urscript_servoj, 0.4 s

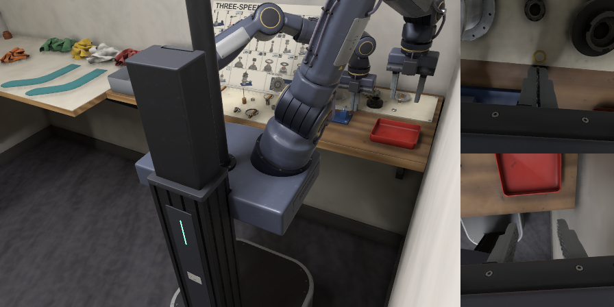R joints 4 -2 -21 113 -21 62 -16, 314 -395 1017, 0 0 -100, 0 -100 0, 50. L joints -38 83 17 44 -33 72 58, 486 -228 859, 0 0 -100, 0 -100 0, 2. Torso joints 518. Base. Camera -661 -476 1501, 67 46 -58, 51 -86 -9
servoj([0.0719, -0.0405, -0.3655, 1.9696, -0.3749, 1.0833, -0.2862]) # right
rq_move(140) # right
servoj([-0.6605, 1.4444, 0.2897, 0.7599, -0.5772, 1.2606, 1.0036]) # left
rq_move(251) # left
set_torso([0.518])
set_base([0.000, 0.000, 0.0000])

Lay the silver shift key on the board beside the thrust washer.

servoj([-0.6581, 1.4462, 0.2863, 0.7733, -0.5798, 1.2404, 1.0086]) # left
rq_move(255) # left
